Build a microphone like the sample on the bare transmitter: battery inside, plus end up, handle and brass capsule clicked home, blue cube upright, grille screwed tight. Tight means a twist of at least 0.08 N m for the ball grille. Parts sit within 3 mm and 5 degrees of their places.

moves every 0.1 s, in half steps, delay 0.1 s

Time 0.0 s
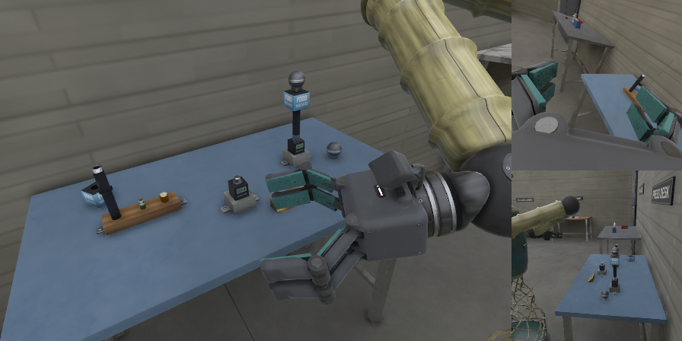C531 R501557313403523508506493600112e559491416

hold
B505500506
B517500521
R496502502 B532501539
R493504502 B543502552
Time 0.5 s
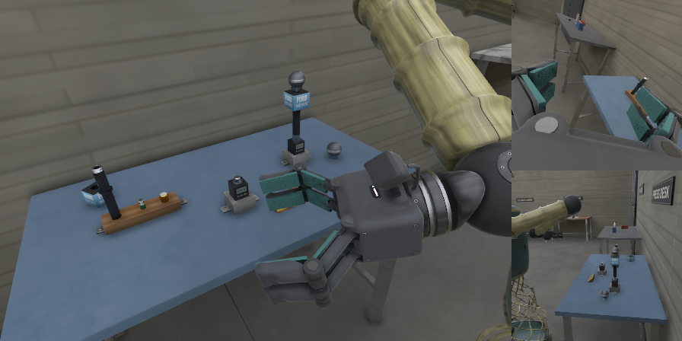C531 R498556311403523504502493600112e554491416

B546502555
B541502547
B529501534
B514500516
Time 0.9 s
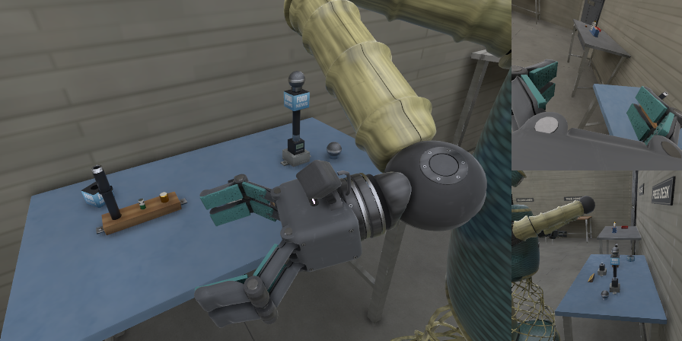C531 R483557305403523489487493599112e524491418

R504498501
R506496500
hold
hold
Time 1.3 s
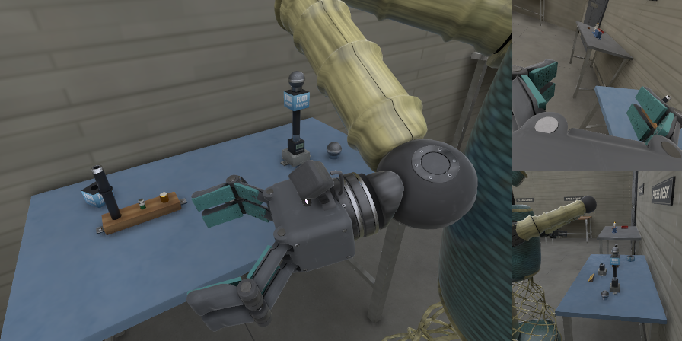C531 R483556305403523488486493599112e518491418

hold
hold
hold
hold
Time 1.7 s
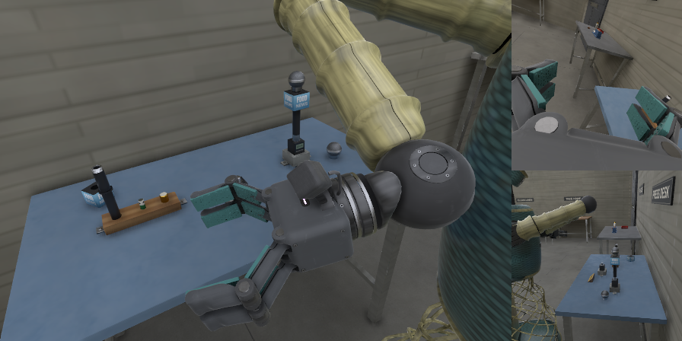C531 R482556305403523488486493599112e518491418

hold
R493506512500502497500
R483512530500504494492
R468524557499506489500
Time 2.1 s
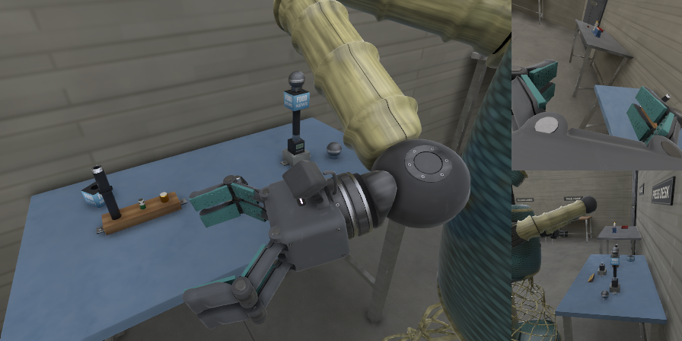C531 R481557306404524489487493599112e519491419

R457534576497508485485e538508573
R448538587497508482500e547510578
R448540590499508483494e549506578
R447540591497510482500
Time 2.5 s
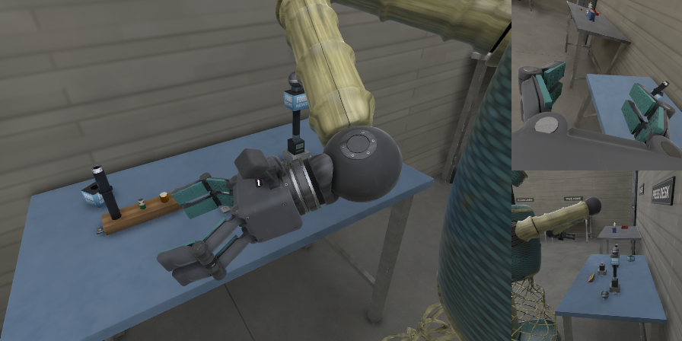C531 R473564321406533493491496599097e526493433

R447538591497510482494
R447540591498510480500
R447540591498510480495
R447540591497510482500e539498541
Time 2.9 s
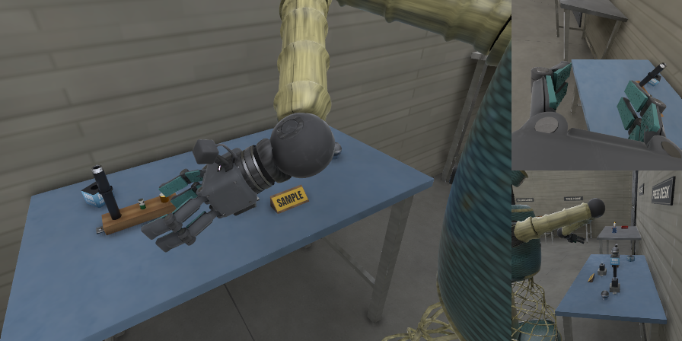C531 R461572341411545499498498600084e536496447

R446540593497510482494e536496535
R447540591500510482500
R447538591500510482494
R448538590497510482500
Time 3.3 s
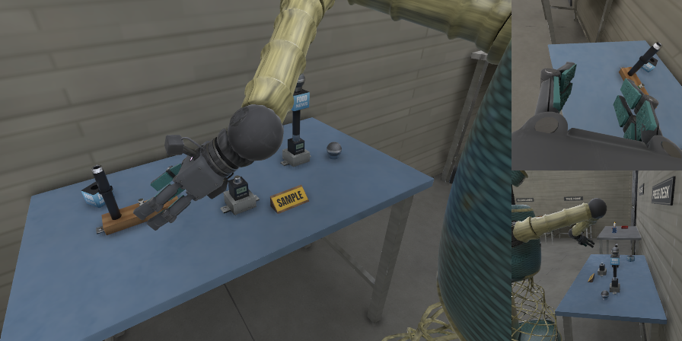C531 R450581361418557504505500600072e544496455

R448540590497510482494
R447540591497510482500
R447540591497510482494
R447538591500510482500
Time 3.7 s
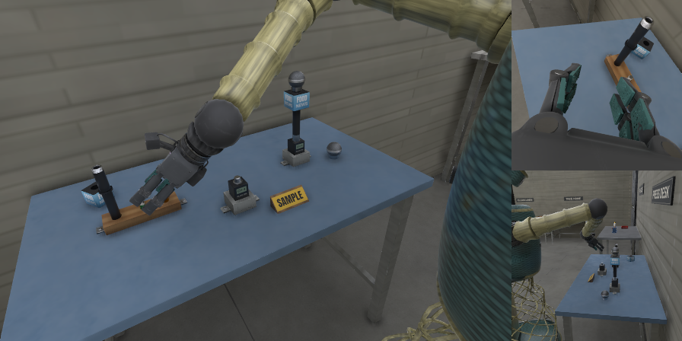C531 R439590381427568508512501599059e548497458

R448538590500510482494
R450536588499510483500
R452536582497510485500
R464526561497506487500
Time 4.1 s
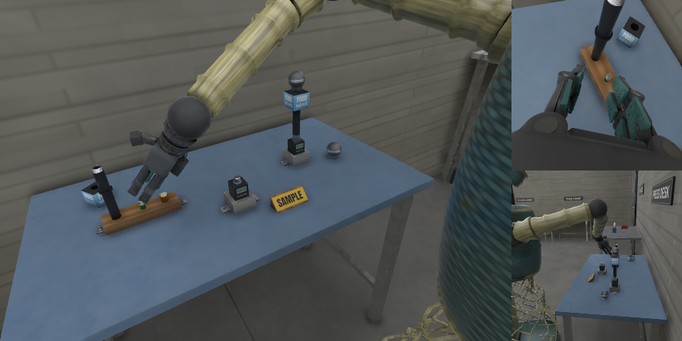C531 R426600403438578512520501598046e546497457

R479516537499504492500
R491506516
R498502506
hold
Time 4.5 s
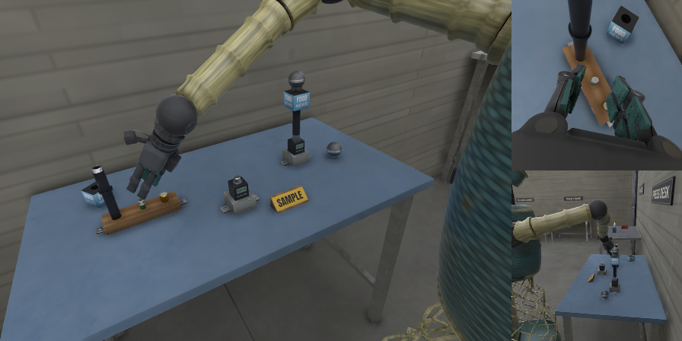C531 R422603410443581513523500597046e545498456

hold
R486502501
R471506504
R461518506
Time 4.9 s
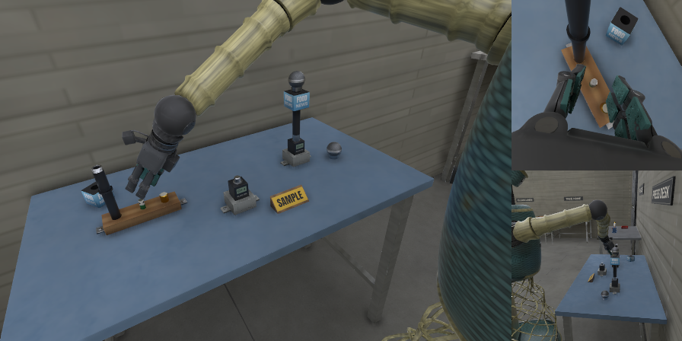C531 R420603411443581513523500597046e544498456

R464528506
R477538502
R492542501
R500538500
